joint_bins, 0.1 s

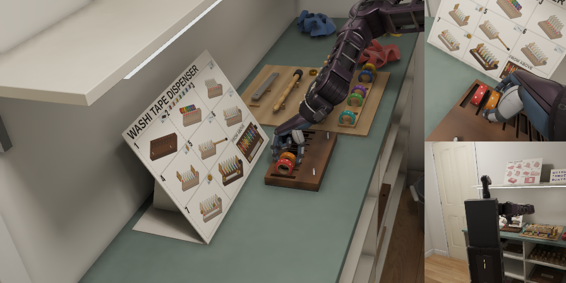R joints 76 40 -100 107 31 -61 108, 538 -78 43, 9 30 -95, 96 -27 1, 26, tips 13 12 104, 13 63 106, 5 38 53, -8 35 47, -18 35 43. Torso joints 662. Base. Camera 488 992 785, 18 -83 -53, -98 -12 -14

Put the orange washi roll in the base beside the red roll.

130 129 129 131 131 126 127 100 128 126 128 128 130 128 128 128 128 128 128 128 128 128 128 128 128 128 128
